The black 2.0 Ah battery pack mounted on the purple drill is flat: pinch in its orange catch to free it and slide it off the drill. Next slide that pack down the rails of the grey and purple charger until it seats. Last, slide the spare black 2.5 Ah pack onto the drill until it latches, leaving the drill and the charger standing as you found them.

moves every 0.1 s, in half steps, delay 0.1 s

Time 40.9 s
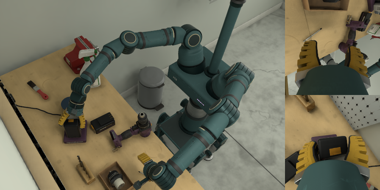C553 R429777414473579445407464494067e492734508 L516776364470579553460439568065e589719395

R497538503503500497490
R497538503
hold
hold
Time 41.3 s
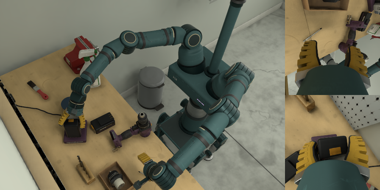C553 R429777414473579445407464494067e492734509 L516776364470579553460439568065e589719395

hold
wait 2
R499524501
R500512500
R501502499
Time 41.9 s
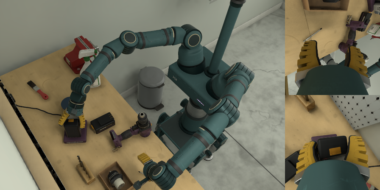C553 R429777414473579445407465494067e492734509 L516777363470579553460439568065e589719395

R501496499503500497518
hold
hold
R503498500499500499500
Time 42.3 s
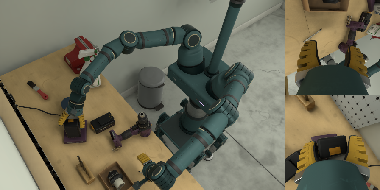C553 R429777414474580446406465494069e492733508 L516777363470579553460439568065e589719395

hold
R500500500
R501496501
R508478514e495486527
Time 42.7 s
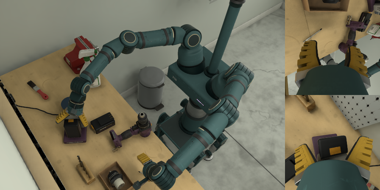C553 R429777414474580446406466495087e492733509 L516777363470579553460439568065e589719395

R513456529501500501500
R518436527504496507500
R522434515509490516500
R521450505519480532500
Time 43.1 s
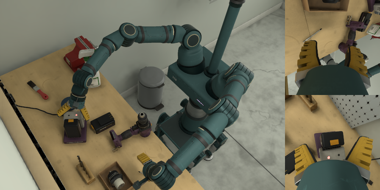C553 R432767419472580447408463492087e492727515 L516777364470579553460439568065e589719395

R517474498527472543500
R513488496531468548500
R513492496534468548481e514472492
R513494496537468548500
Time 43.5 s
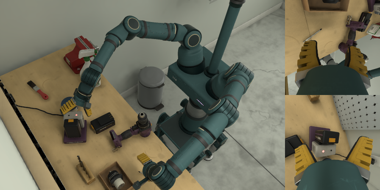C553 R436761419458579455427441466087e495717516 L516777363470579554460439568065e589719395

R513498496539468548500
R510500496541470544500
R510502496544472541500
R509502495547474538500
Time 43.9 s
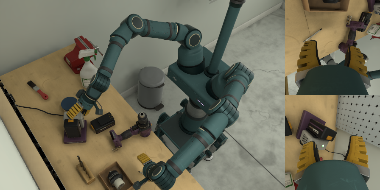C553 R438761418441573465459436435069e498711512 L516777363470579553460439568065e589719395

R509504495551474540500
R507506496551476537500e517498465
R507508496551476534500
R504512496556478533500
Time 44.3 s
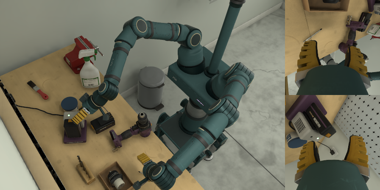C553 R440762417427565478489457410069e502709505 L516777363470579553460439568065e589719395

R503514494556480530500
R500520494547484524500
R496524496539488518500
R496520498522494509500
